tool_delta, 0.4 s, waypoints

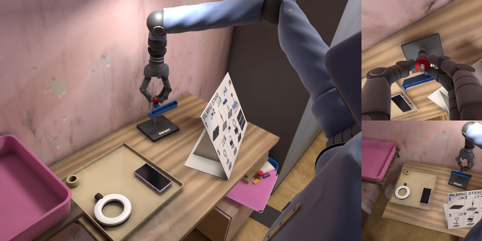R -64 680 1116, -1 100 0, 94 1 34, 23, tips 0 -24 176, 15 21 177, -15 22 178. Base. Camera 851, 4 58 81, 100 -8 0

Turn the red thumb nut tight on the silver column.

R500501500500501588485t500511496i500493497m500492497 B500500500
